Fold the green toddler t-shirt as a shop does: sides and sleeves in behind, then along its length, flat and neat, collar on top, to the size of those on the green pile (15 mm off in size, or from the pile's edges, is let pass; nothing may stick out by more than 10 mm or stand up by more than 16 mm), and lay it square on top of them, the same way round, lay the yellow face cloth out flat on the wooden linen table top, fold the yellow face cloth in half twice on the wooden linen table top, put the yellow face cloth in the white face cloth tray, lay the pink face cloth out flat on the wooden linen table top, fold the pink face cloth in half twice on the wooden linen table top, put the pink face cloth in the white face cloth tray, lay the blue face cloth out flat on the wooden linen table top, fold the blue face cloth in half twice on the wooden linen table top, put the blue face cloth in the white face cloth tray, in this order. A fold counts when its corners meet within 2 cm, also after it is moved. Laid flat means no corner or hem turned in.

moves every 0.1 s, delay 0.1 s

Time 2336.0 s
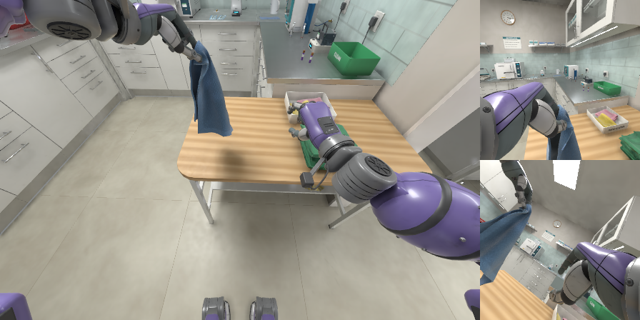C551 R530568339481562576485421560021t515522625i515572626m507543574r490540566e606567247 L469532356558577526501531405000t516460623i516444624m506455563r490457556e392487267 E500552

hold
R500500500
hold
hold
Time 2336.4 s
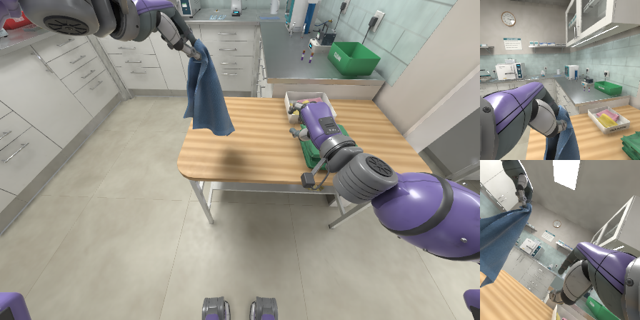C551 R530568339481562576485421560021t515522625i515572626m507543574r490540566e607566246 L469532356557578526501531405000t516460623i516444624m506455563r490457556e393486267 E500552

hold
hold
hold
hold
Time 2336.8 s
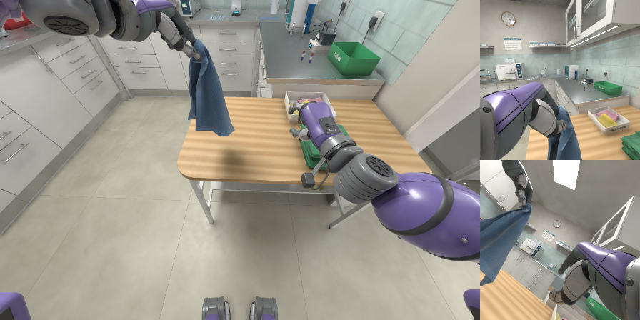C551 R530568339481562576485421560021t515522625i515572626m507543574r490540566e607566246 L469532356557578526501531405000t516460623i516444624m506455563r490457556e393486267 E500552

hold
hold
hold
hold
